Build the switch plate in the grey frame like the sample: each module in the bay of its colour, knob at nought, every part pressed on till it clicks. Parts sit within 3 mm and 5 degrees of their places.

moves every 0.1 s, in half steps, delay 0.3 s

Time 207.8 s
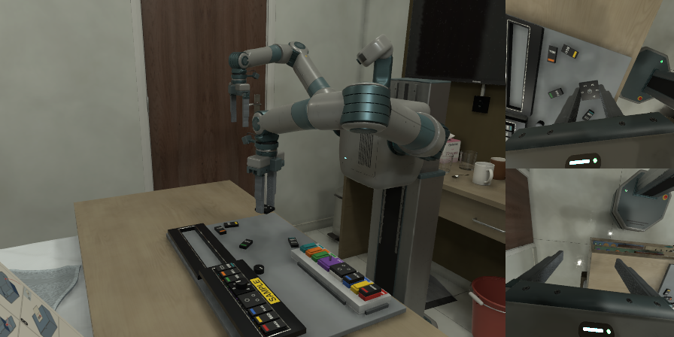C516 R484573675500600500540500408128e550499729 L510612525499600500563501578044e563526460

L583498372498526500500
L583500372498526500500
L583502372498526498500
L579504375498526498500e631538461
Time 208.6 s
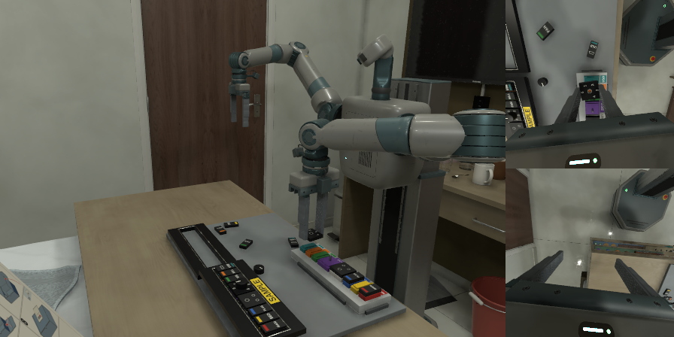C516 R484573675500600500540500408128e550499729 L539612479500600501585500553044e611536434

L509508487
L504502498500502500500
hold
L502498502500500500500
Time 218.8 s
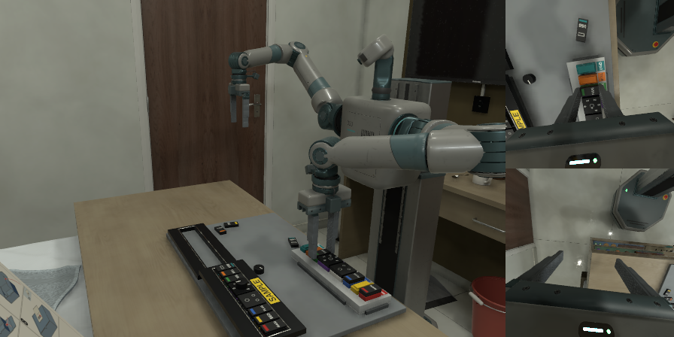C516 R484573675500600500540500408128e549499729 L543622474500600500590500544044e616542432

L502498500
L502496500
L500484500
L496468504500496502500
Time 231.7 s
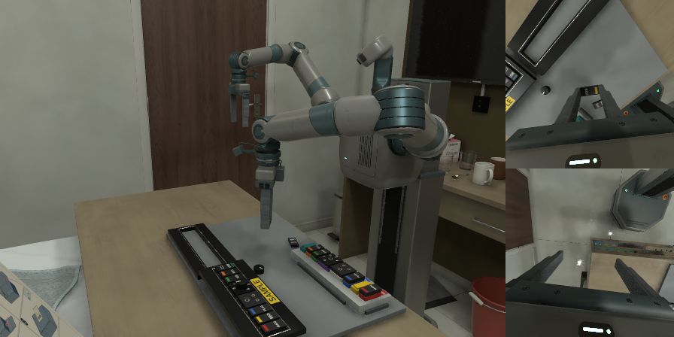C516 R484573675500600500540500408128e550499729 L511613500499600500508500600044e577526450

L591500392500392498500e621514459
L591500392500392498500e623534461
L591498392500392498500e622544467
L591498392500392498500
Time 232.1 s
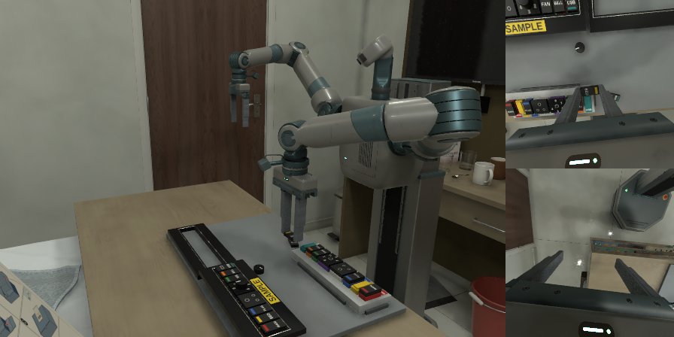C516 R484573675500600500540500408128e550499729 L527613480500600500443499582044e600527439

L589500392500392498500e619558480
L587508394498394498500e607562487
L584516400498400498500
L568526422498422498500
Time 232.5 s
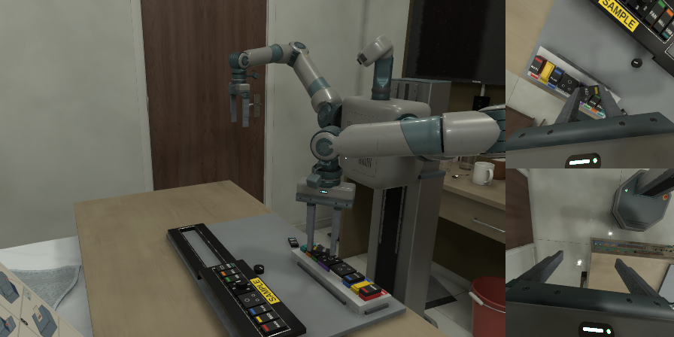C516 R484573675500600500540500408128e550499729 L543613460500600501404499528044e623534433

L546528446500446498500
L524524472500472498500
L509514489
hold
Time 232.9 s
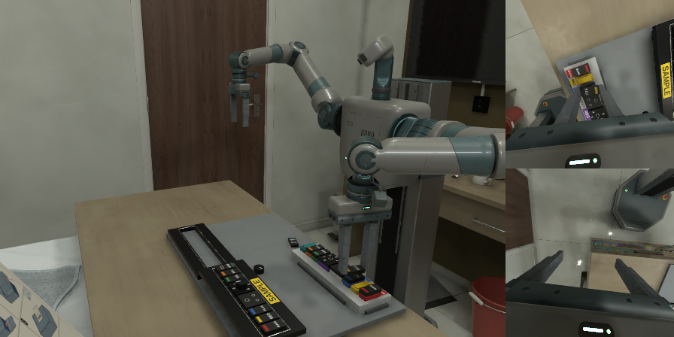C516 R484573675500600500540500408128e550499729 L557616443499600501405500468044e642544431

L502500502498500500500
hold
hold
hold
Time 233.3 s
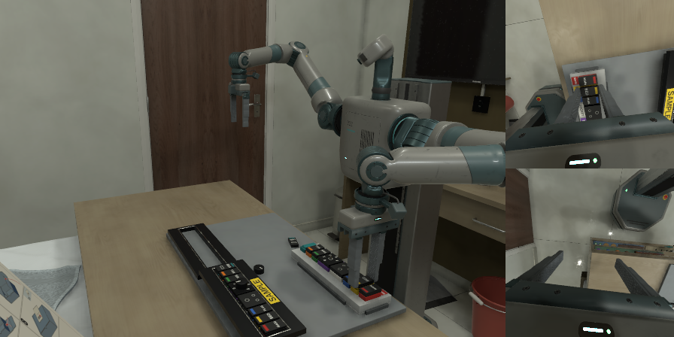C516 R484573675500600500540500408128e550499729 L560619439500600501410501456044e645547431

hold
hold
L500498502
hold
L500498502
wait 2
L502500502500498500500
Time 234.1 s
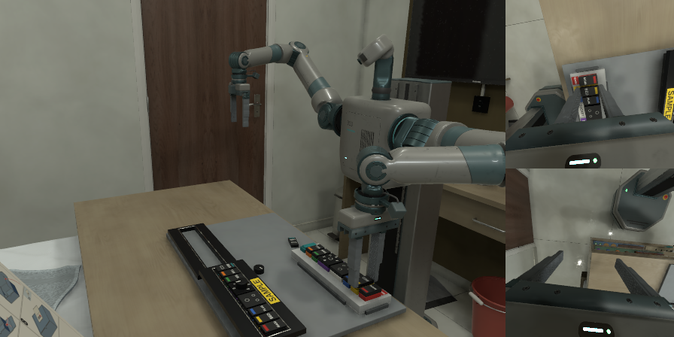C516 R484573675500600500540500408128e550499729 L560619439500600500410500456044e645547431

L502504502
L502508502
L500510502
L500510502
L502512502
L502516502
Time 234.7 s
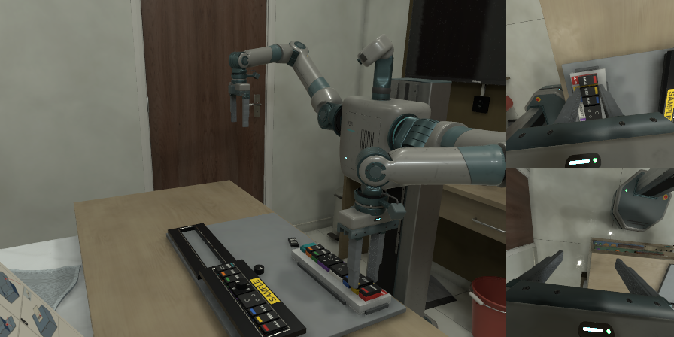C516 R484573675500600500540500408128e550499729 L560620439500600500410500456044e644547431

L502522502
L502526500
L502528500
L502530500
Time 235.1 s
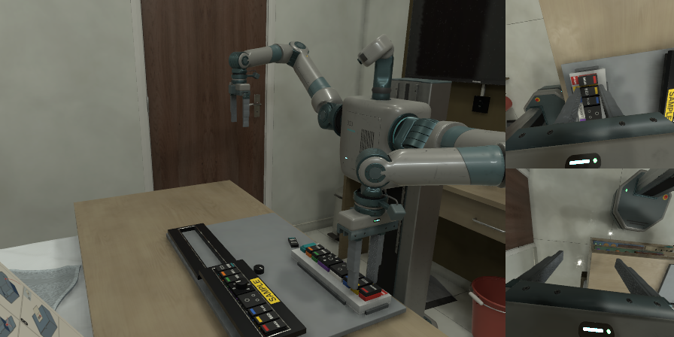C516 R484573675500600500540500408128e550499729 L560621439500600499410500456044e644547431

hold
hold
L502514500
L502502500
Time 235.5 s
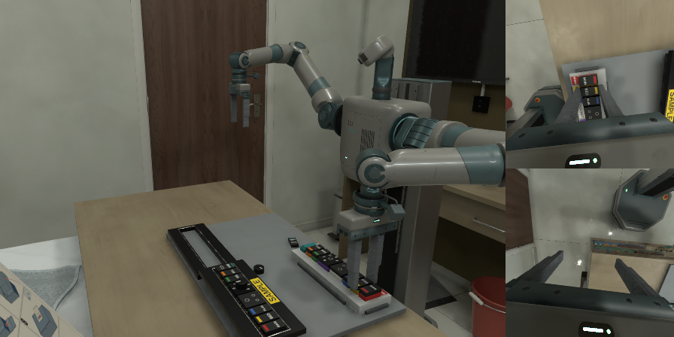C516 R484573676500600500540500408128e549499729 L560621439500600499410500456044e644547431

L502498500
L502498502502500502512
L502498502
hold
hold
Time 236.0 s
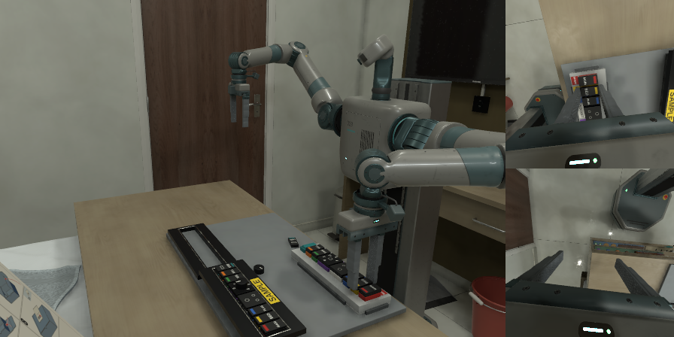C516 R484573675500600500540500408128e549499729 L560621439501600500410500456044e644547431

L502496502
L500484502
L499470506500504500500
L490460525498520500500
L480462548498540500500e468468501
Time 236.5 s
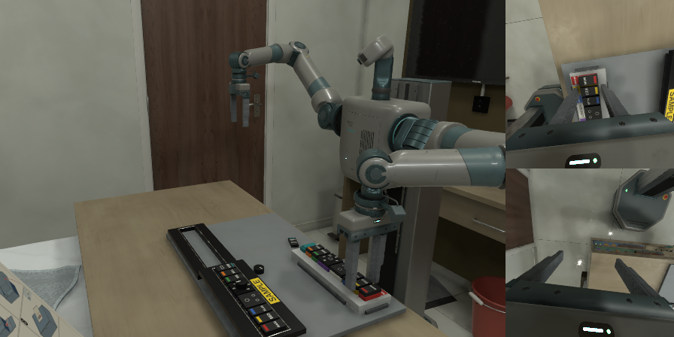C516 R484573675500600500540500408128e550499729 L560621440500600501410500456056e645548431

L463472580500566500500
L451486605500586500500
L444496621500600500500
L443500627500604500500e390460509
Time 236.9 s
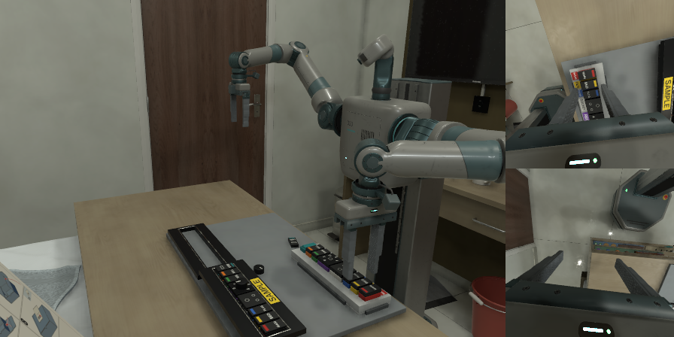C516 R484573675500600500540500408128e550499729 L558615443500600500406500466056e643545431

L441498628502606500500e387458514
L441498628502606502500e379462522
L441498628502606502500e378470527
L441502628502604502500e373476535
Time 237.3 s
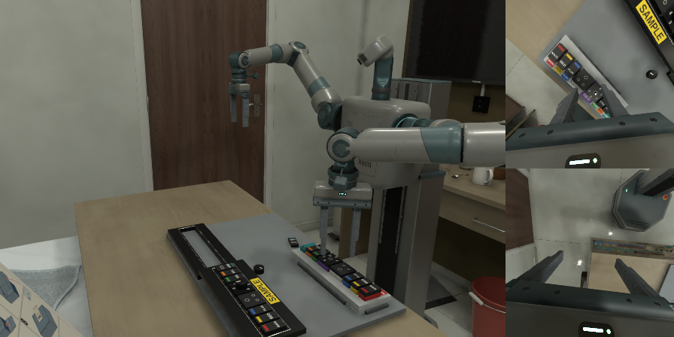C516 R484573675500600500540500408128e550499729 L549614463500600499403501522056e627538432

L442514623502602502500e373486539
L448530615502596502500
L458544592502576502500
L471550563502552502500
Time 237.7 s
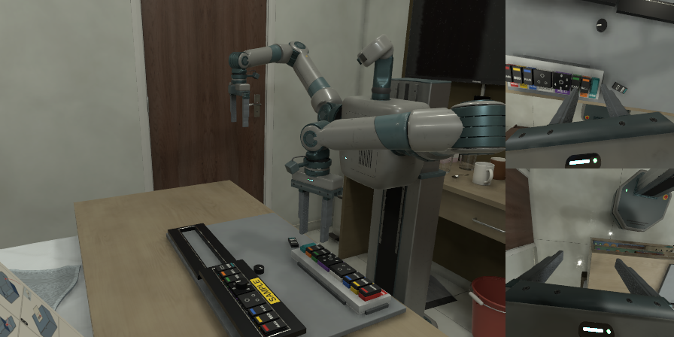C516 R484573675500600500540500408128e550499729 L538614486500600499437501578056e605531436

L487540531502526502500
L497524512
L500510502500502502500
hold
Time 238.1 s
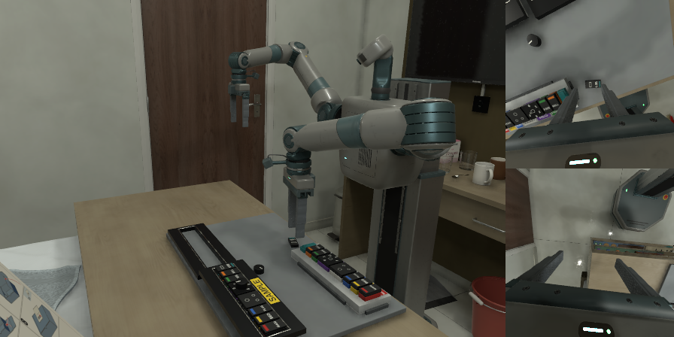C516 R484573675500600500540500408128e550499729 L529621503501600500482501598056e585532443

L502500500500500500500
hold
hold
hold
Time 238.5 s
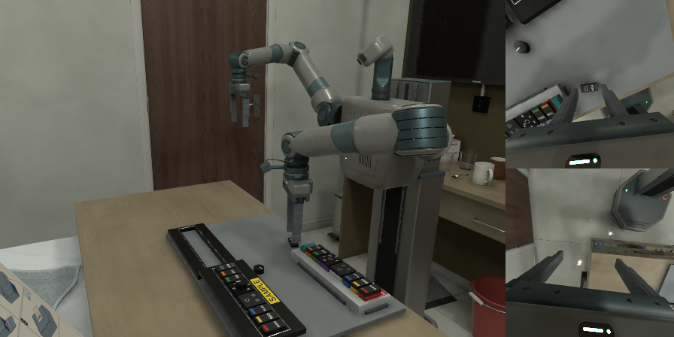C516 R484573675500600500540500408128e550499729 L528624505500600500487500599056e583534444

hold
L504498498
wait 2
L502500498
hold
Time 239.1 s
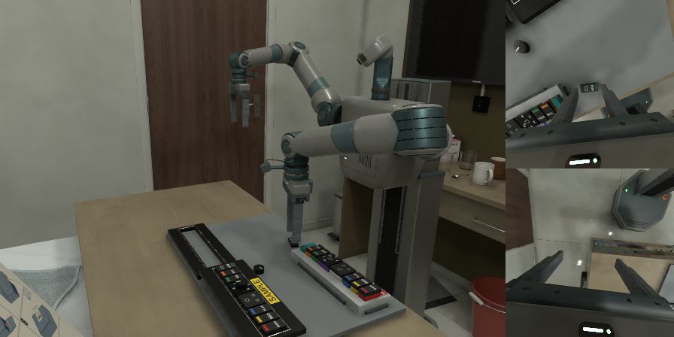C516 R484573675500600500540500408128e550499729 L528624505500600500487500599056e583534444

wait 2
L502512500
L502526500
L502530500
L502524498
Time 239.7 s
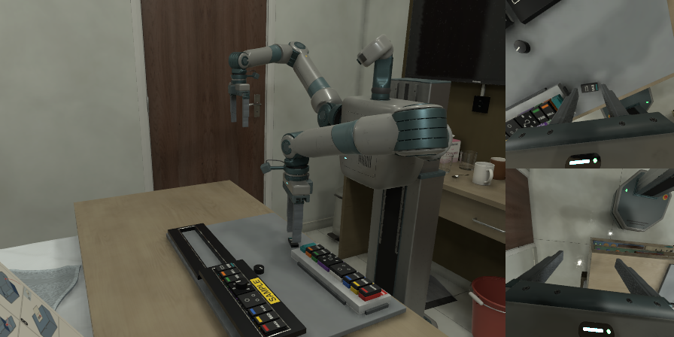C516 R484573675500600500540500408128e550499729 L528624505500600500487500599056e583534443

hold
L502504500
L502500500
L502500500500500500475
